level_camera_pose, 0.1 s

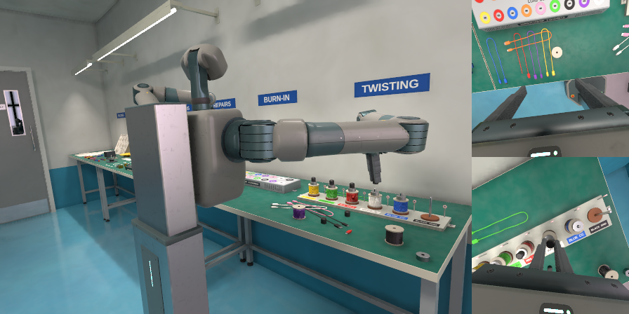R 577 314 1127, 14 99 2, 14 0 -99, 20. L -140 173 1501, 0 100 0, 68 0 -74, 128. Base. Camera 456, -1 16 99, 100 6 0
R644578532514599502514500401020 L465543625500600500568500426128 B500500500

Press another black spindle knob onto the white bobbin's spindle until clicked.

R644580532513599505534500406000
